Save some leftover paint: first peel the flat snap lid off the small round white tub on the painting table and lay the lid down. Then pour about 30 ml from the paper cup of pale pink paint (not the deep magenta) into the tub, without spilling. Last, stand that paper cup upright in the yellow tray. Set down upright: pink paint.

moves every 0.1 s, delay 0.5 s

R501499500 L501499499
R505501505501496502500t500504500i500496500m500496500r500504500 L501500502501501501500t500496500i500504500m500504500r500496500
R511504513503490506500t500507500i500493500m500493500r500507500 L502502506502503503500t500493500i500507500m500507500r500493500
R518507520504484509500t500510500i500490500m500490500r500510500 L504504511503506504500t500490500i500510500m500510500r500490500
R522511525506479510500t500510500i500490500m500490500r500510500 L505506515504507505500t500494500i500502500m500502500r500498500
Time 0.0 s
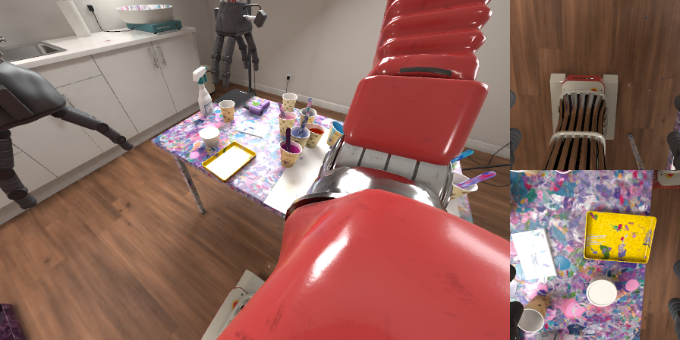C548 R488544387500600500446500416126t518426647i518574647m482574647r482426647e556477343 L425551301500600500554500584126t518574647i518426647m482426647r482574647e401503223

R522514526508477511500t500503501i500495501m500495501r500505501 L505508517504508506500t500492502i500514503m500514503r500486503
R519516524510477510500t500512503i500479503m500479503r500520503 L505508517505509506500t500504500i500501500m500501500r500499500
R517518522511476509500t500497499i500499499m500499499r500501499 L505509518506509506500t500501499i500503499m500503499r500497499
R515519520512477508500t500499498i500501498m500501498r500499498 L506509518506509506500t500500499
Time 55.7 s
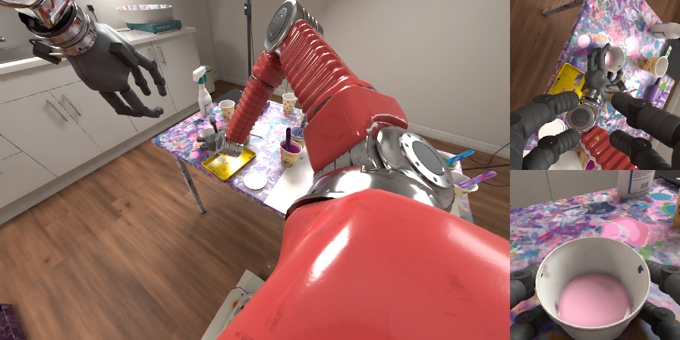C548 R451617405451545575584500554076t518452647i518544647m482540647r482458647e522520367 L445542340505583555508444583026t518521647i518479647m482479647r482521647e407524241

R516463490494491498500e552476492
R517469488493490498500e550478489
R519475489492489498500e533468483
R522476490491488496500e524458476
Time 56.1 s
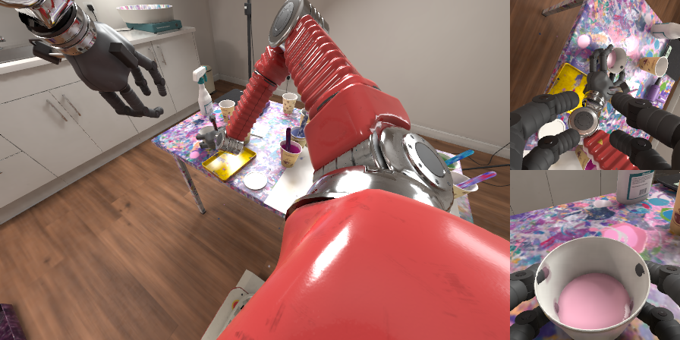C548 R452612404451545575584500554072t518454647i518542647m482539646r482459646e525517367 L445542340505583555508444583026t518521647i518479647m482479647r482521647e407524241

R526478494490488494500e523461474 L500498499
R530483499489488494500e524471476
R531487503489489493500e521478479
R531490506489489492500
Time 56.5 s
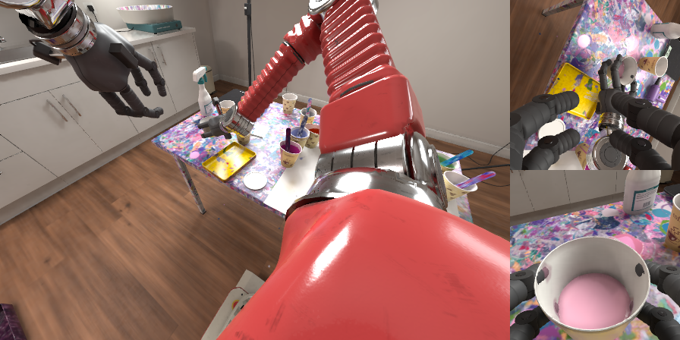C548 R457598400444553564577503564072t518454647i518542647m482538646r482459646e545505364 L445542340505583555508444583026t518521647i518479647m482479647r482521647e407524241

R530491509489490491500
R531493511489490490500
R531495511489490490500
R531496512489491490500
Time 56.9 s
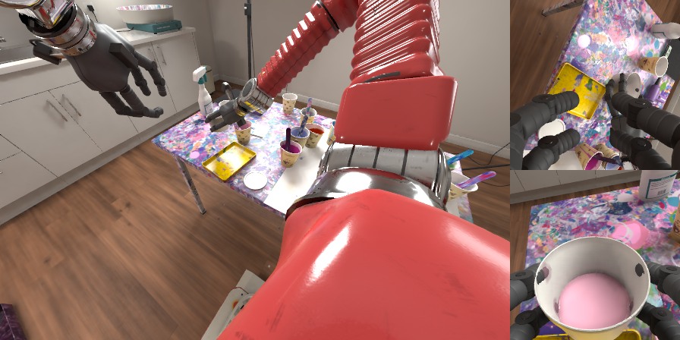C548 R468590397438565544564509577072t518454647i518542647m482538646r482459646e557490354 L445542341505583555508444583026t518521647i518479647m482479647r482521647e407524241

R531497513490491489500
R529498513491491489500
R526499512492492491500e488503507
R520499509494494493500e489503507
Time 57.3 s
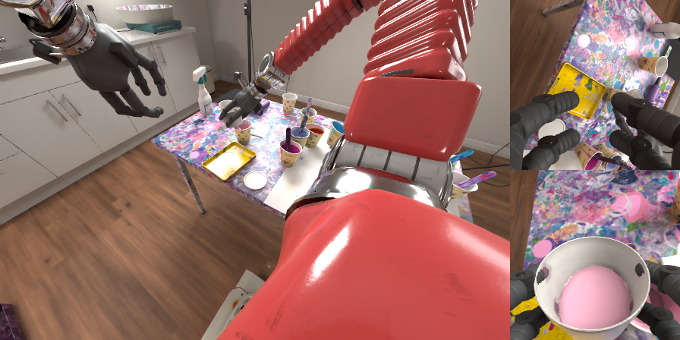C548 R481587399442578522552515584072t518454647i518542647m482538646r482459646e562485348 L445542340505583555508444583026t518521647i518479647m482479647r482521647e407524241

R514498506496496494500
hold
R502499500
hold
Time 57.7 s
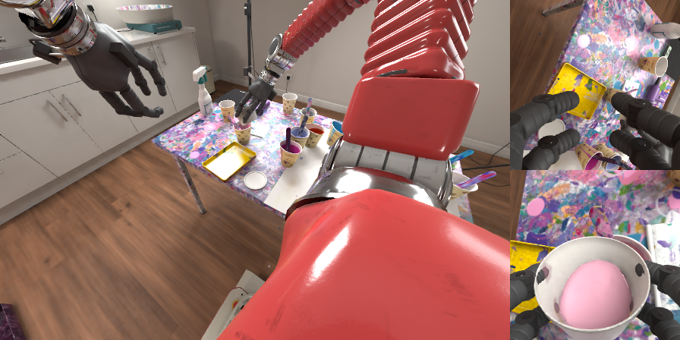C548 R495586404453588502543521588072t518454647i518542647m482538646r482459646e560485349 L445542340505583555508444583026t518521647i518479647m482479647r482521647e407524241

hold
hold
hold
hold
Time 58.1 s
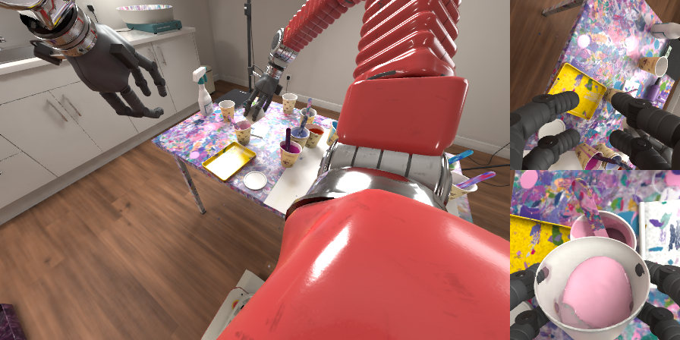C548 R501587407460592493539523589072t518454647i518542647m482538646r482459646e557486351 L445542341505583555508444583026t518521647i518479647m482479647r482521647e407524241

hold
hold
hold
hold
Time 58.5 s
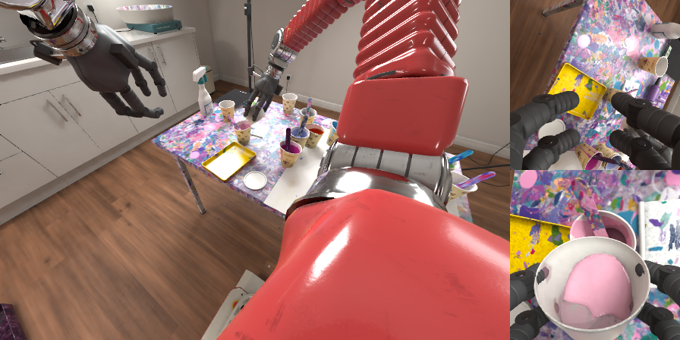C548 R501587407460592494539523589072t518454647i518542647m482538646r482459646e557486351 L445542341505583555508444583026t518521647i518479647m482479647r482521647e407524241

hold
hold
hold
hold
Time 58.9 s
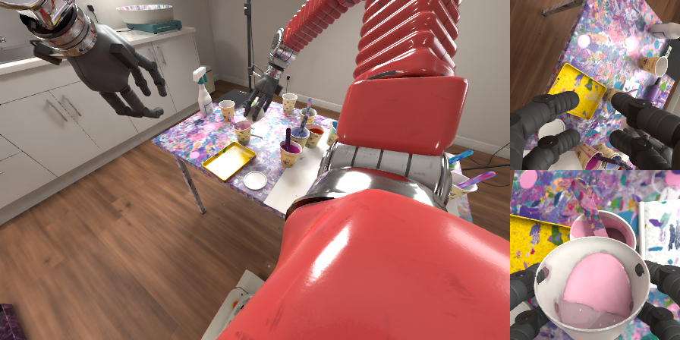C548 R501587407460592494539523589072t518454647i518542647m482538646r482459646e557486351 L445542341505583555508444583026t518521647i518479647m482479647r482521647e407524241

hold
hold
hold
hold
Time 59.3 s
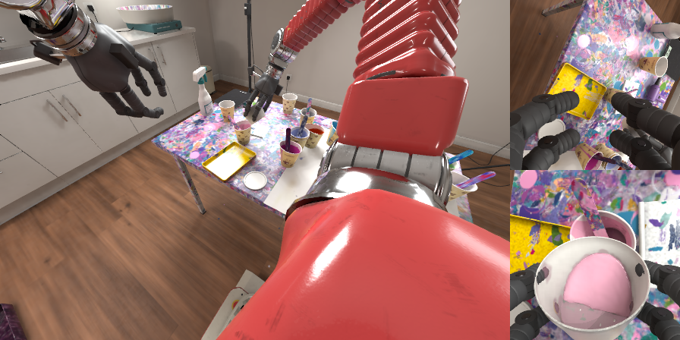C548 R501587407460592494539523589072t518454647i518542647m482538646r482459646e557486351 L445542341505583555508444583026t518521647i518479647m482479647r482521647e407524241

hold
hold
hold
hold
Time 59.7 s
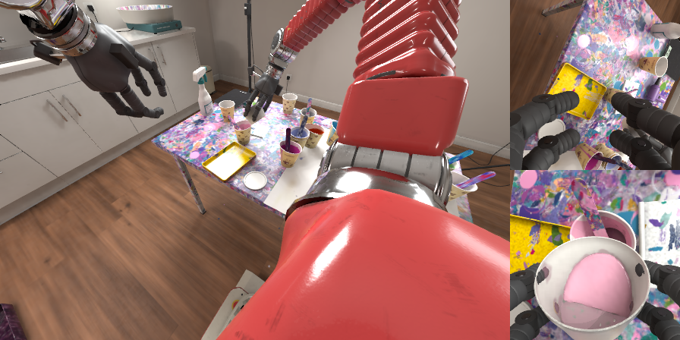C548 R501587407460592494539523589072t518454647i518542647m482538646r482459646e557486351 L445542341505583555508444583026t518521647i518479647m482479647r482521647e407524241

hold
hold
hold
hold
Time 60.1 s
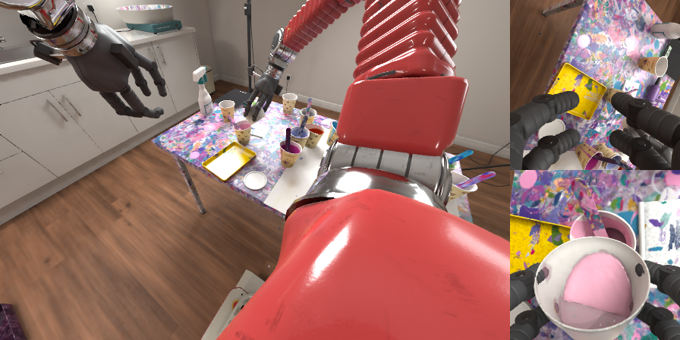C548 R501587407460592494539523589072t518454647i518542647m482538646r482459646e557486351 L445542341505583555508444583026t518521647i518479647m482479647r482521647e407524241

R499500501495500494500
R498501503490500488500
R497501504489500485500
R496500504488500485500
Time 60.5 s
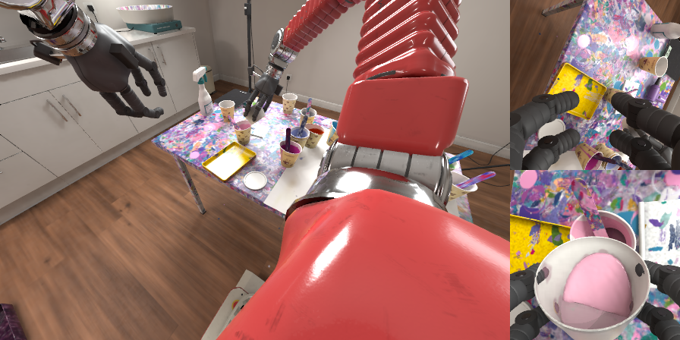C548 R501587407460592494539523589072t518454647i518542647m482538646r482459646e557486351 L445542341505583555508444583026t518521647i518479647m482479647r482521647e407524241

R496499503488500485500e467518513
R496499503489500485500
R496498504489500486500e468525513
R495497503490500488500e473526512
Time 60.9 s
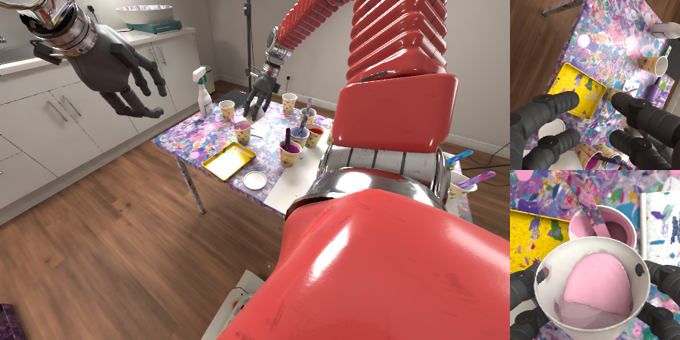C548 R500588408468594487541526587072t518454647i518542647m482538646r482459646e549487353 L445542341505583555508444583026t518521647i518479647m482479647r482521647e407524241

R499499500497500496500e495509504
R503499498504500505500
R506498496509500511500
R507498495511500514500
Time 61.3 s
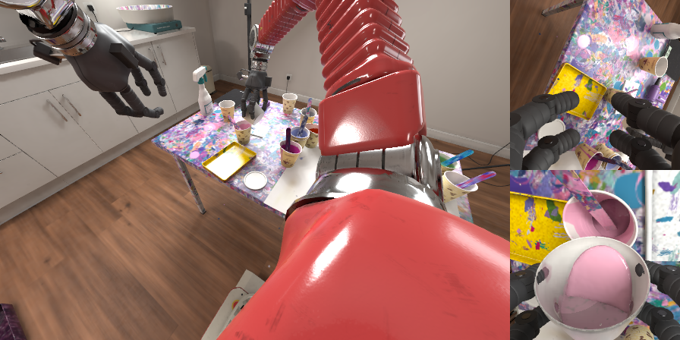C548 R499588409491595470548530582072t518454647i518542647m482538646r482459646e534494359 L445542340505583555508444583026t518521647i518479647m482479647r482521647e407524241

R506498496512500515500
R505498496511500514500
R504498496511500514500
R504498497510500513500
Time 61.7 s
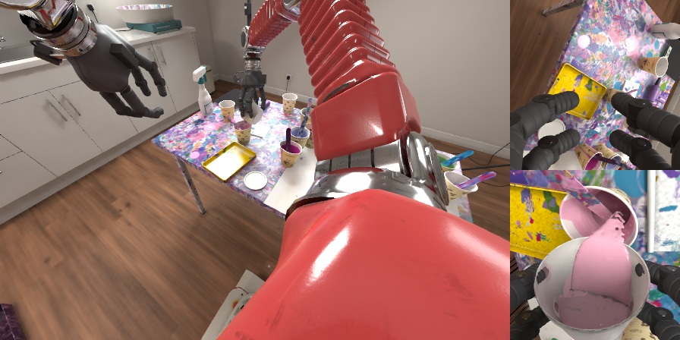C548 R499588409497594465550532581072t518454647i518542647m482538646r482459646e531498361 L445542341505583555508444583026t518521647i518479647m482479647r482521647e407524240

R504498497508500511500e528499490
R503499498506500508500
hold
hold
